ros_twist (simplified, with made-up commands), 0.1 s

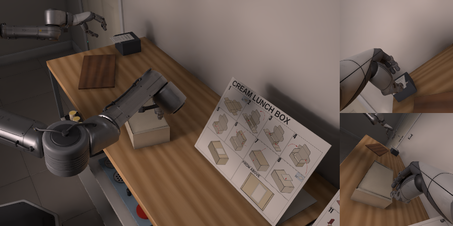R 716 -153 158, 5 25 -97, 18 95 26, 9, tips 16 38 134, 25 63 135, 6 64 135, -11 65 131. L 638 579 168, 59 6 -80, -80 -8 -60, 37, tips 14 -24 134, 25 -77 135, 6 -78 135, -12 -78 131. Base. Camera 418 -1110 920, 26 75 -60, 94 -33 0

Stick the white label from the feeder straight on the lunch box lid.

right_twist: {linear: {x: 0.000, y: 0.000, z: 0.000}, angular: {x: 0.00, y: 0.00, z: 0.00}}
right_gripper: {position: 0.009}
right_thumb: {thumb_x: 0.000, thumb_y: 0.000, thumb_z: 0.000}
right_index: {index_x: 0.000, index_y: 0.000, index_z: 0.000}
right_middle: {middle_x: 0.000, middle_y: 0.000, middle_z: 0.000}
right_ring: {ring_x: 0.000, ring_y: 0.000, ring_z: 0.000}
left_twist: {linear: {x: 0.041, y: 0.132, z: -0.095}, angular: {x: 0.02, y: -0.26, z: 0.11}}
left_gripper: {position: 0.037}
left_thumb: {thumb_x: 0.000, thumb_y: 0.000, thumb_z: 0.000}
left_index: {index_x: 0.000, index_y: 0.000, index_z: 0.000}
left_middle: {middle_x: 0.000, middle_y: 0.000, middle_z: 0.000}
left_ring: {ring_x: 0.000, ring_y: 0.000, ring_z: 0.000}
cmd_vel: {linear: {x: 0.000, y: 0.000}, angular: {z: 0.00}}
